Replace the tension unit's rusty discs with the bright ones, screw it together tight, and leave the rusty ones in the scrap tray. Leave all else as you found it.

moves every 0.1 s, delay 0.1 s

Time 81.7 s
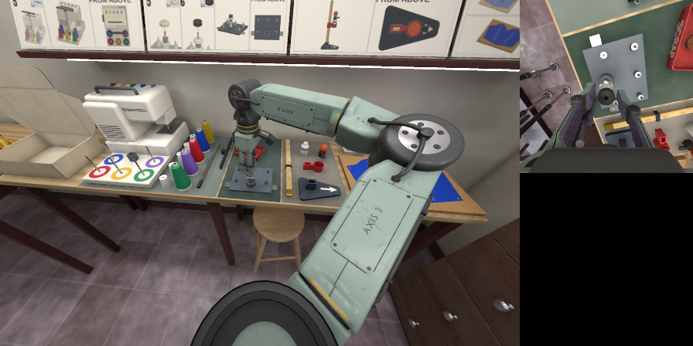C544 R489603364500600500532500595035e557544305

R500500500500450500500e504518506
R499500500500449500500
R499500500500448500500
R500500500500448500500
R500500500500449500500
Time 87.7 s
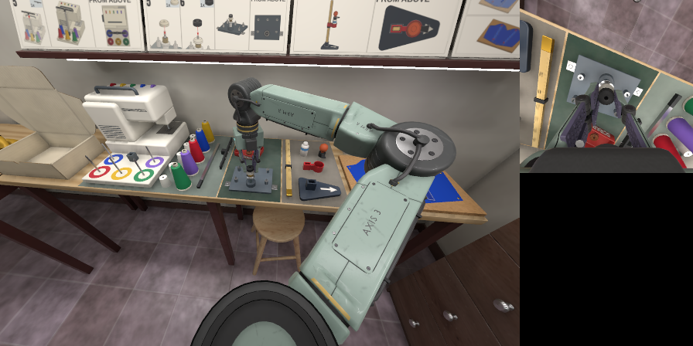C544 R489603364500600500402500483025e558548306

R500500500500552500500e500500500
R500500500500551500500e500502501
R500500500500551500500
R500500500500552500500e500500500
R500500500500552500500e501504501
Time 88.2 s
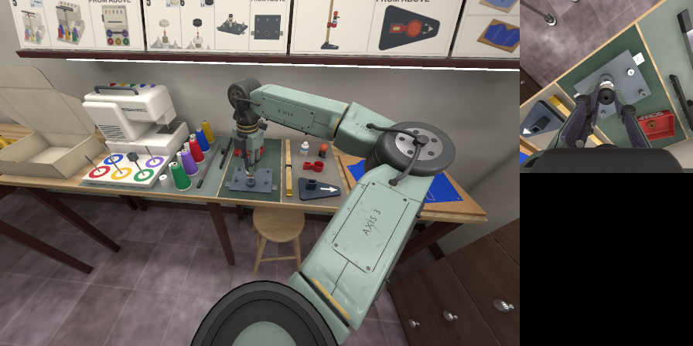C544 R489603364500600500430500572025e558548306

R500500500500551501500
R500500500500551501500e499492497
R500500500500552500500e501501500
R500500500500547500500
R500500500500529500500
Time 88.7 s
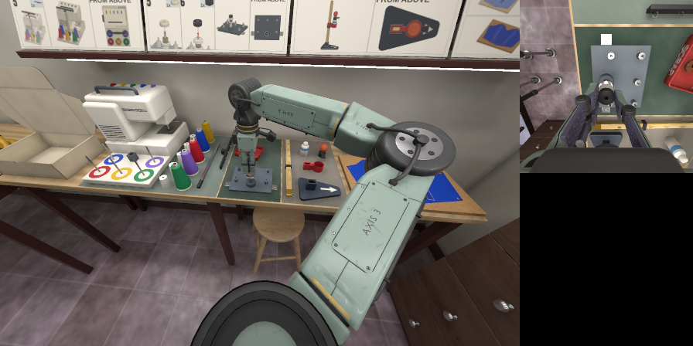C544 R489603364500600500519500598025e558548306

R500500500500511500500
hold
hold
R500500500500500500510
hold
hold
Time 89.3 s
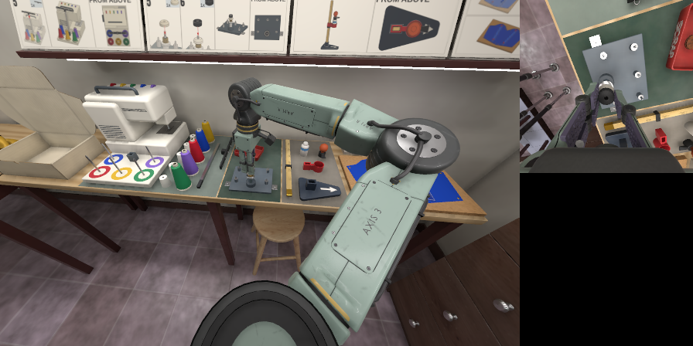C544 R489603364500600500536500593026e557546305

hold
R500500500500488500500
R500500500500468500500
R500500500500454500500
R500500500500449500500e503518506
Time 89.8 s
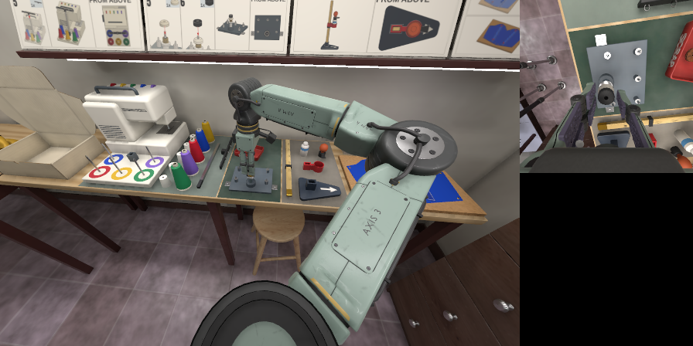C544 R489603364500600500515500599035e558548306

R500500500500449500500
R500501500500449500500
R500500500500449500500
R500500499500448500500
R500500500501448500500
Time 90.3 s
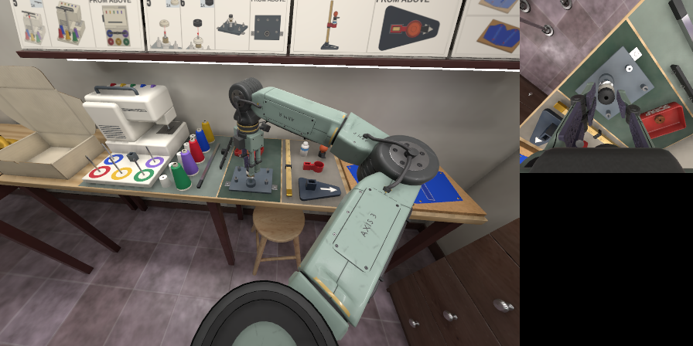C544 R489603364500600500427500568035e559556308

R500500500501449500500e500500500
R500500500500449499500
R500500500500449499500
R500501500500449500500e500498499
R500500500500448500500e500494498
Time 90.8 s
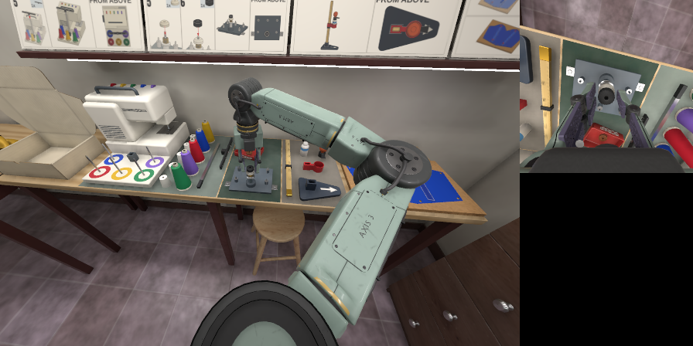C544 R489603364500600500402500478035e559559310

R500499500500448500500
R500500500500449500500e500503501
R500501500500448500500e500496498
R500500500500448500500
R500500500500448500500e499500501
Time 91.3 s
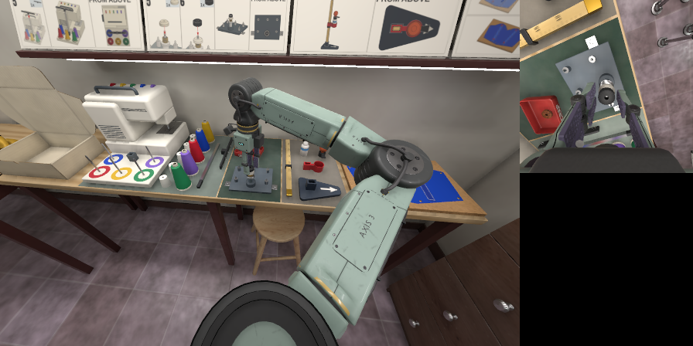C544 R489603364500600500463500407035e559558309

R500500500500449500500e500496499
R500500500500448499500
R500500500500449500500e500506502
R500500500500449500500e501497498
R500500500500448500500e500497499
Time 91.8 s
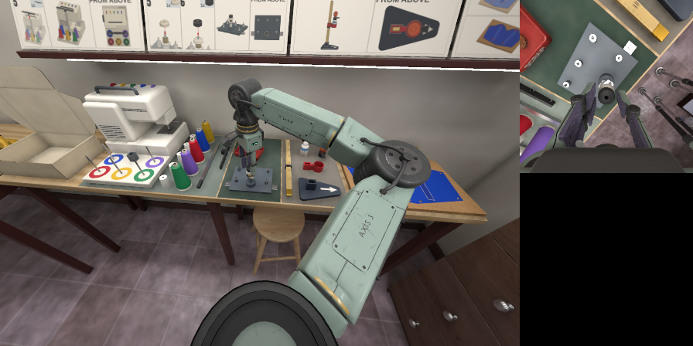C544 R489603364500600500557500417035e559559310

R500500500500448500500
R500500500500448500500e500498499
R500500500500449500500e500494498
R500499500501448499500
R500500500500449500500
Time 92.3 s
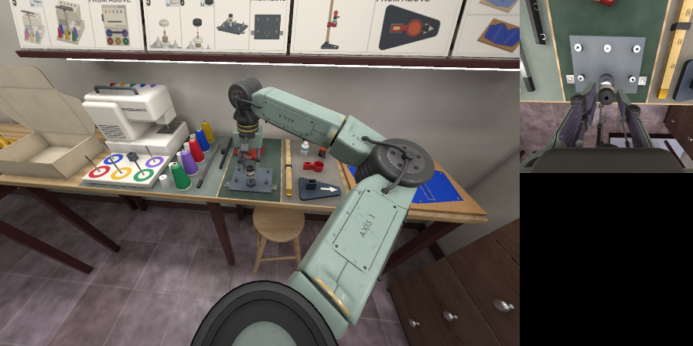C544 R489603364500600500600500501035e559558309

R500501500500448500500
R500500500500461500500
R500500500500481500500
hold
hold
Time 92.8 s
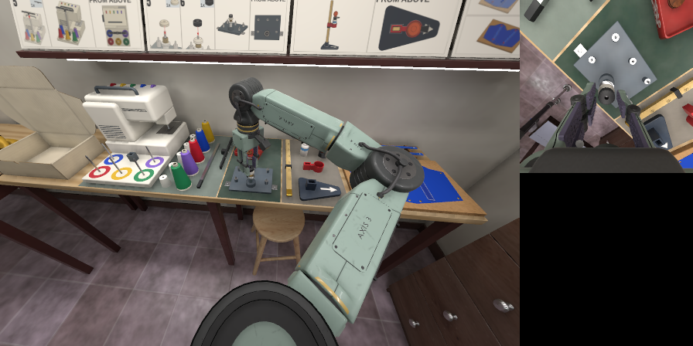C544 R489603364499600500573500569035e559563310

R500500500500500499465
hold
hold
hold
hold
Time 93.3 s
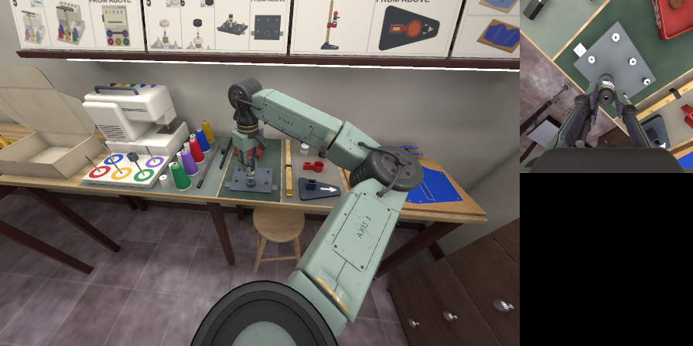C544 R489603364500600500572500569026e559562311

hold
R500500500500504500500
R500500500500522500500
R500500500500541501500
R500500500500549501500
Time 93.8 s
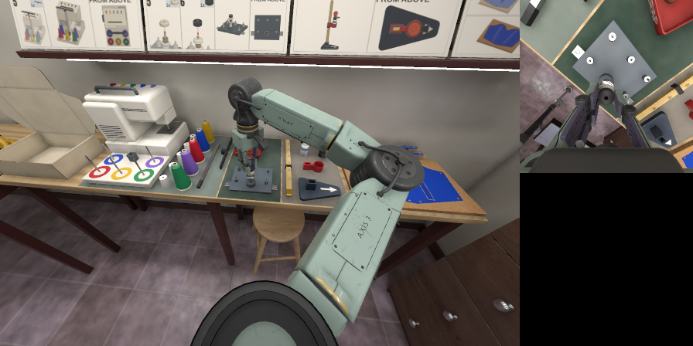C544 R489603364500600500582500558025e559561310

R500500500500551500500
R500500500500552500500
R500500500500552500500
R500500500500551500500
R500500500500552500500
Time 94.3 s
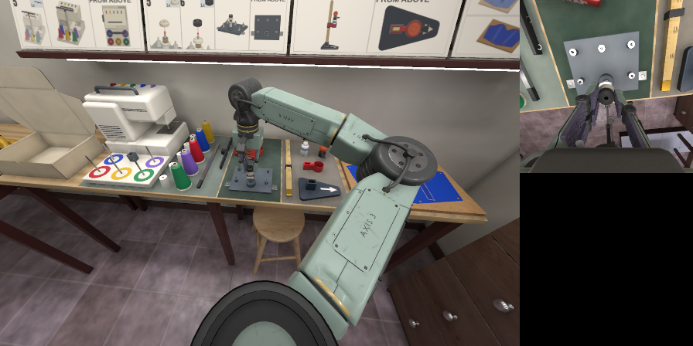C544 R489603364500600500595500468025e559555308

R500500500500552500500e498481493
R500500500500552500500
R500500500500552500500e500496498
R500500500500551500500e501502500
R500500500501552500500e500498499
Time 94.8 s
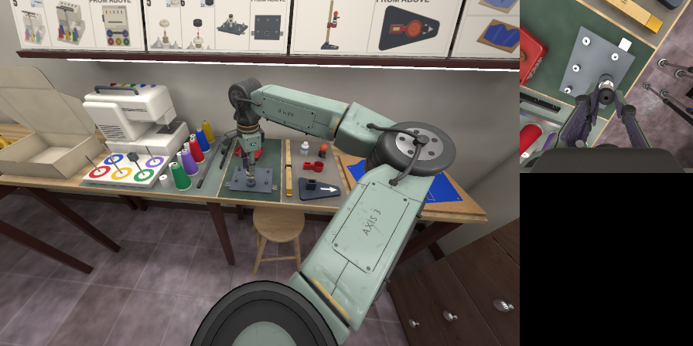C544 R489603364500600500526500404025e558548306

R500500500501551500500e501502500
R500500500500551500500
R500500500500552500500e500500500
R500500500500552500500e501502500
R500500500500552500500e501501500
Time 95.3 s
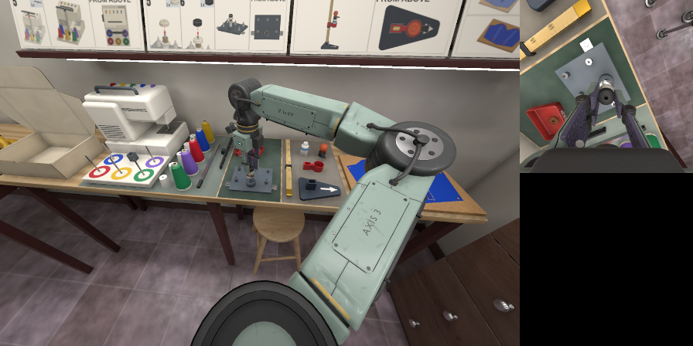C544 R489603364500600500435500424025e558548306

R500500500500552500500e501503501
R500500500500551500500
R500500500500552500500e500500500
R500500500500552500500e501504501
R500500500500552500500
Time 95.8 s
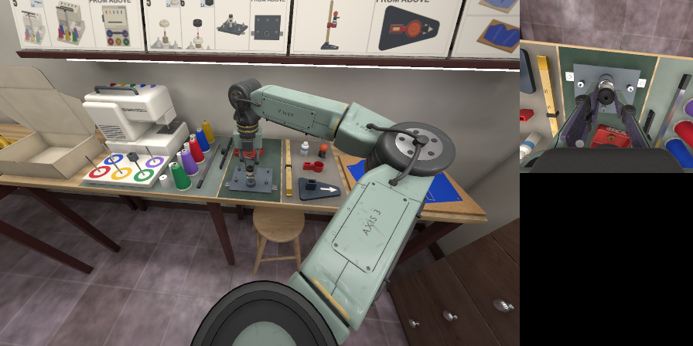C544 R489603364500600500401500511025e558548306

R500500500500552500500e500501500
R500500500500552500500e501502500
R500500500500551500500e500497499
R500500500500551500500e501501500
R500500500500552500500
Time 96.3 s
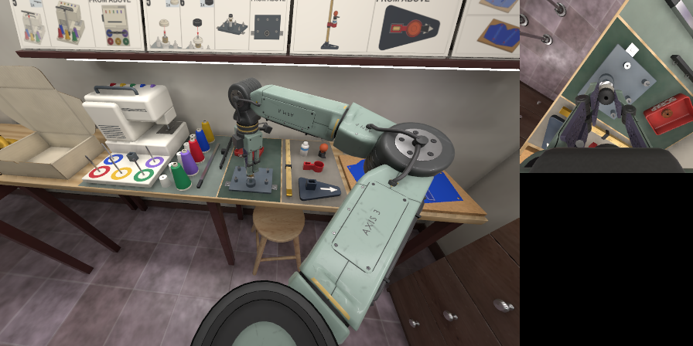C544 R489603364500600500445500583025e558548306

R500500500501552500500e498490496
R500500500501549500500
R500500500500530500500
hold
hold
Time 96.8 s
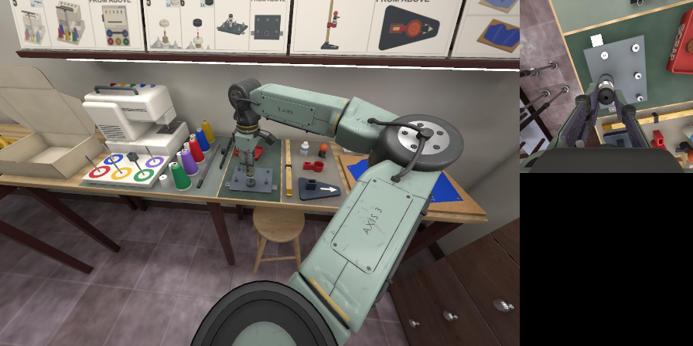C544 R489603364500600500535500594025e557544305

hold
R500500500500500500510
hold
hold
hold
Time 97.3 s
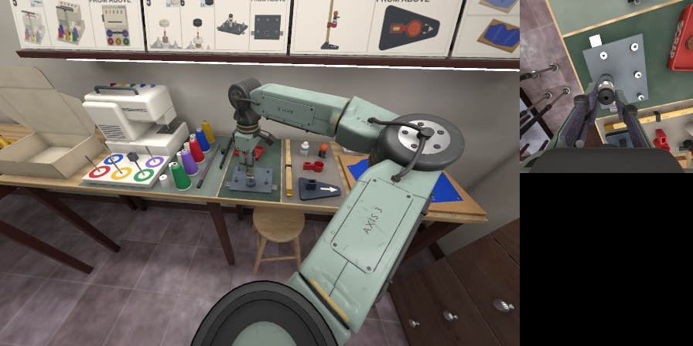C544 R489603364500600500536500593032e557544304

R500500500500489500500
R500500500500469500500
R500500500500455500500
R500500500500451500500
R500500499500451500500
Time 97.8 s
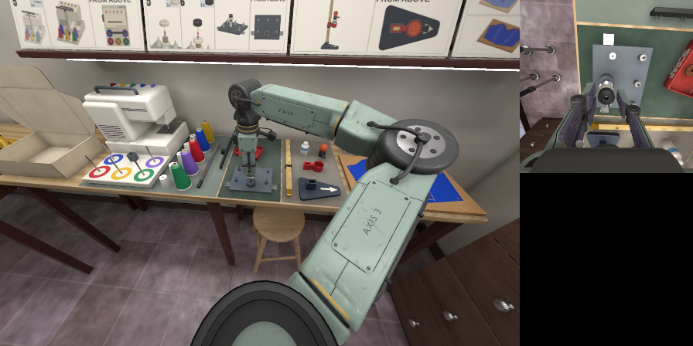C544 R489603364500600500496500600035e558547306

R500500500501451500500e503517505
R500500500501450500500
R500500500500451500500
R500500500500451499500
R499500500500452499500
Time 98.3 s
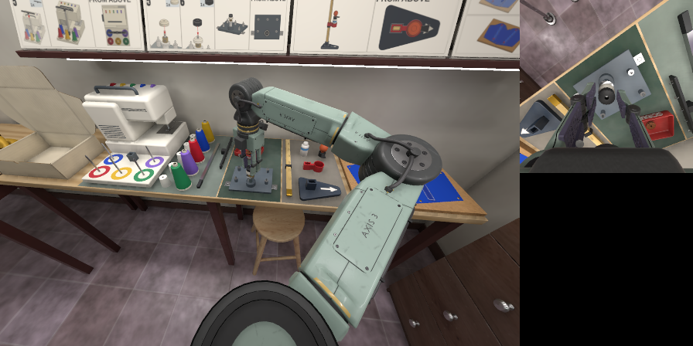C544 R489603364499600500417499556035e559555308

R499501500500451500500e500505502
R500500500500450500500e501499499
R501500500500451499500
R500500500500451499500
R500500500500451500500e501497498
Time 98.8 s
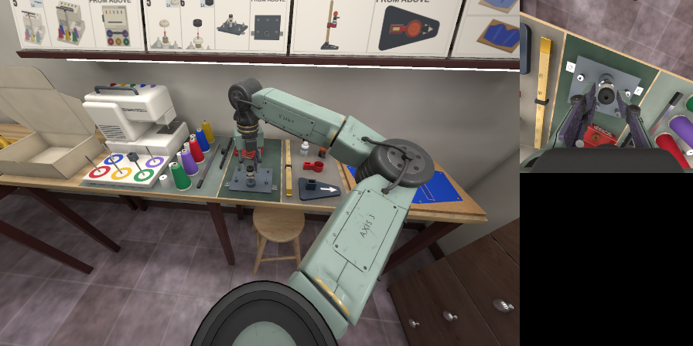C544 R489603364500600500406500467035e559558309

R500500500500450500500
R501500500500450500500
R500501500500451500500e500503501
R500500500500462500500e499489497
R500499500500481500500
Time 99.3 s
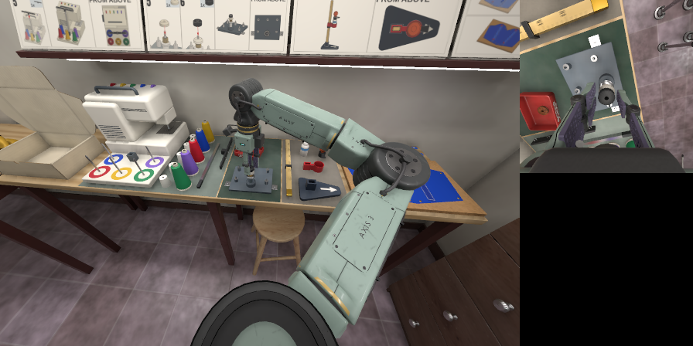C544 R489604364500600500470500405035e559559309

hold
hold
hold
R500500499500500500465
hold
